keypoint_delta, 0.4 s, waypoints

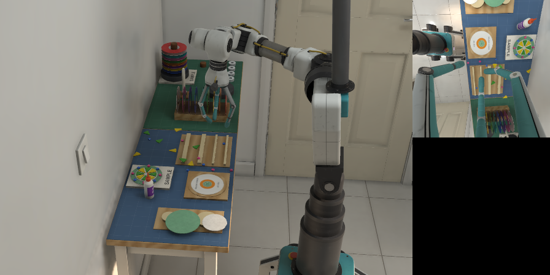R 30 1099 1756, -5 100 -3, -80 -3 61, 41, tips 0 -53 199, 12 7 200, -11 7 200. Base. Camera 2099, 0 56 83, 100 0 0

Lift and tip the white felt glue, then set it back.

R467565483406482456430471468t500500500i500500500m500500500 B500500500
